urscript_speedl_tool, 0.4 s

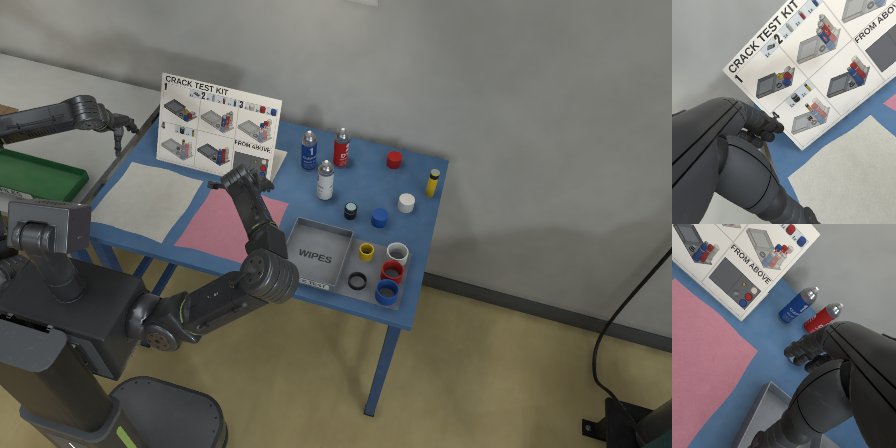R -158 1100 964, 0 100 0, 27 0 96, 81, tips 13 -10 103, 18 89 104, 3 90 105, -11 90 102, -24 88 86. L -535 1068 1141, 0 100 0, -27 0 -96, 81, tips 13 10 103, 18 -89 104, 3 -90 105, -11 -90 102, -24 -88 86. Base. Camera 1356, 5 78 63, 100 -6 0

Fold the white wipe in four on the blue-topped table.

speedl(in_tool([0.000, 0.000, 0.000, 0.00, 0.00, 0.00]), a=5) # right
rq_move(0) # right
set_thumb([0.000, 0.000, 0.000]) # right
set_index([0.000, 0.000, 0.000]) # right
set_middle([0.000, 0.000, 0.000]) # right
set_ring([0.000, 0.000, 0.000]) # right
set_little([0.000, 0.000, 0.000]) # right
speedl(in_tool([0.000, 0.000, 0.000, 0.00, 0.00, 0.00]), a=5) # left
rq_move(0) # left
set_thumb([0.000, 0.000, 0.000]) # left
set_index([0.000, 0.000, 0.000]) # left
set_middle([0.000, 0.000, 0.000]) # left
set_ring([0.000, 0.000, 0.000]) # left
set_little([0.000, 0.000, 0.000]) # left
set_base([0.023, 0.134, -0.018])
